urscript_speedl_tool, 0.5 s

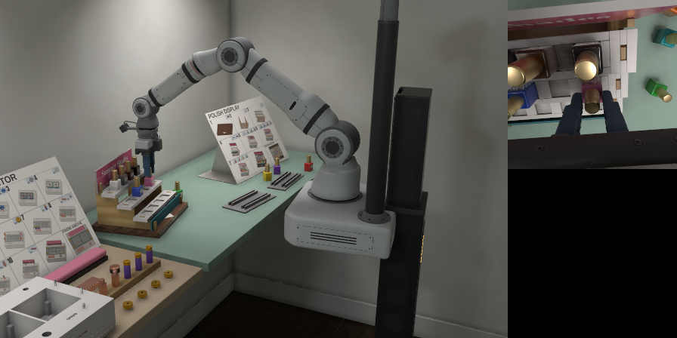R -349 661 1986, 0 100 0, 23 0 97, 24. Camera 807, 0 31 95, 100 -1 0

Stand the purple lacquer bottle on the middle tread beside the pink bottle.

speedl(in_tool([-0.001, 0.003, -0.033, 0.00, 0.00, 0.00]), a=5)
rq_move(176)
